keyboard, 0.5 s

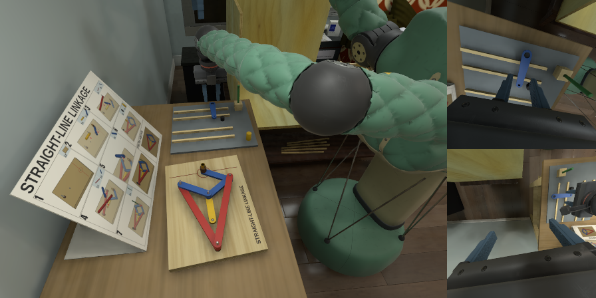R -99 255 985, 0 100 0, 26 0 -97, 110. L -52 493 770, 0 100 0, 99 0 12, 35. Camera 576, -1 71 71, 100 1 0

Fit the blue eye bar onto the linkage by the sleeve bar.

R> w1 L> f2 w1
